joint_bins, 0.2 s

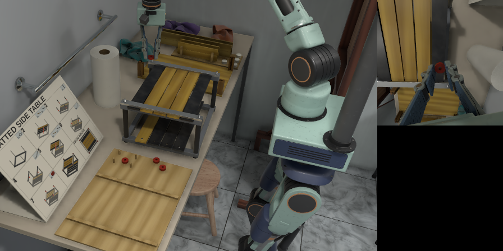R joints 41 46 37 79 -29 64 -109, 581 -190 282, 0 0 -100, 95 31 0, 23. Torso joints 444. Camera 135 1094 1049, 17 -76 -63, -96 -27 7

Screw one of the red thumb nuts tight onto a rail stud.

134 141 132 97 124 147 85 33 128
